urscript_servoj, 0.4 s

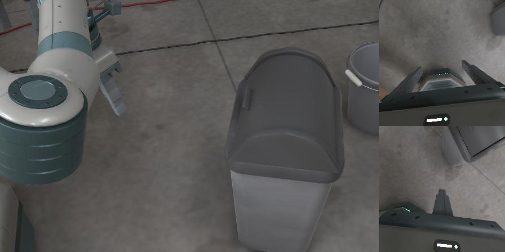R joints 13 78 -26 132 61 -88 65, 416 -471 573, 14 -14 -98, -33 -94 8, 0. L joints 74 8 -83 100 75 -97 90, 518 -67 595, 0 0 -100, 0 -100 0, 128. Torso joints 426. Camera -63 -1003 1164, 58 43 -69, 54 -84 -7
servoj([0.2287, 1.3629, -0.4599, 2.3030, 1.0677, -1.5407, 1.1414]) # right
rq_move(255) # right
servoj([1.2866, 0.1461, -1.4558, 1.7440, 1.3033, -1.6871, 1.5650]) # left
rq_move(0) # left
set_torso([0.426])

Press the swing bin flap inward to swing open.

servoj([0.3482, 1.1717, -0.4967, 2.0982, 0.8002, -1.6511, 1.2594]) # right
